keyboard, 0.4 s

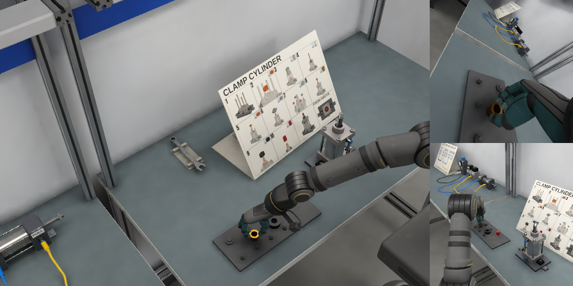R 68 1187 789, 0 100 0, -100 0 5, 18, tips 12 23 104, 20 55 105, 5 53 105. Base. Camera 1220, -2 72 69, 100 3 0

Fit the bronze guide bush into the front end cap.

> d1 r13 w1 x15
